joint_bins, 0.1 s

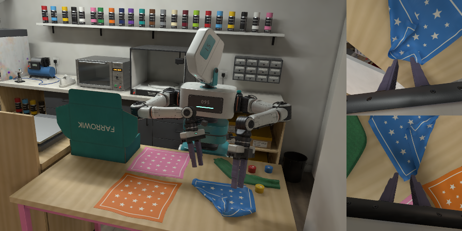R joints 85 21 -80 104 -107 80 27, 474 32 88, 28 28 -92, 82 -57 7, 32. L joints 102 35 -100 73 -92 74 -87, 649 233 114, 34 0 -94, -76 59 -27, 33. Torso joints 317. Base. Camera 1704 224 747, -92 -24 -32, -27 96 4

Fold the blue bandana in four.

127 127 128 131 123 130 145 65 129 136 128 141 126 127 120 65 128 128 128 128
